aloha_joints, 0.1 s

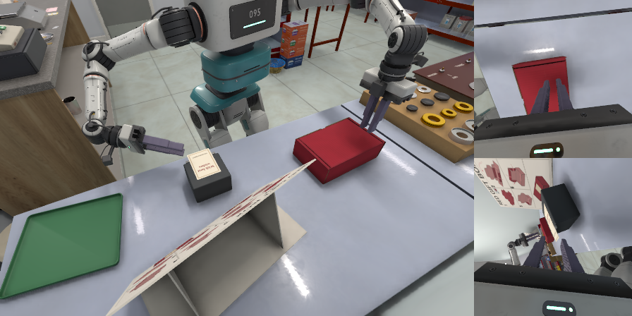R joints 110 137 -131 103 -30 69 8, 260 -411 99, 65 71 -26, -48 12 -87, 40. L joints 103 11 -114 57 112 -78 -59, 595 98 132, 3 -1 -100, 98 -19 3, 18. Torso joints 327. Base. Camera 792 -577 603, -55 41 -73, 62 78 -3
[1.806, 0.192, -1.991, 0.997, 1.958, -1.363, -1.037, 0.14, 1.919, 2.394, -2.283, 1.796, -0.520, 1.196, 0.137, 0.31, 0.327, 0.000, 0.000, 0.000]

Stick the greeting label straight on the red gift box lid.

[1.806, 0.192, -1.991, 0.997, 1.958, -1.363, -1.036, 0.14, 1.898, 2.348, -2.332, 1.842, -0.490, 1.098, 0.110, 0.31, 0.327, 0.000, 0.000, 0.000]
